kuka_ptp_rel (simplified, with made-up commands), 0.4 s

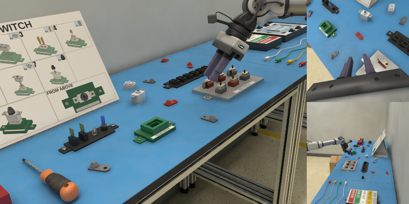R joints 86 92 -87 103 -77 59 -19, 759 -219 82, 48 31 -82, 54 -84 0, 31. Torso joints 556. Base. Camera 599 644 379, 34 -85 -40, -94 -35 -6

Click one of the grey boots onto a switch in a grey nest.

PTP_REL {A1 -2.62, A2 8.51, A3 -3.14, A4 17.24, A5 -23.34, A6 -0.65, A7 56.14}
SET_torso({t1 -0.9})
